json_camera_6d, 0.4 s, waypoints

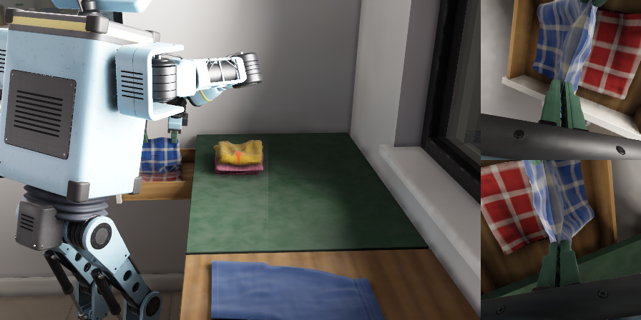R -244 -78 1923, -13 72 68, -5 -69 72, 2. L -351 -79 1923, 7 71 70, 6 70 -72, 4. Base. Camera 1533, 0 -93 -38
{"right": {"position": [-0.244, -0.078, 1.923], "rotation": [-0.990, -0.064, -0.125, -0.047, -0.688, 0.724], "gripper": 0.002}, "left": {"position": [-0.351, -0.079, 1.923], "rotation": [0.996, -0.094, -0.006, 0.061, 0.695, -0.716], "gripper": 0.004}, "base": [0.000, 0.000, 0.000]}

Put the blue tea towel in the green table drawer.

{"right": {"position": [-0.239, 0.011, 1.892], "rotation": [-0.991, -0.058, -0.118, -0.050, -0.666, 0.745], "gripper": 0.001}, "left": {"position": [-0.346, 0.012, 1.893], "rotation": [0.995, -0.095, -0.005, 0.061, 0.676, -0.734], "gripper": 0.001}, "base": [0.000, 0.000, 0.000]}
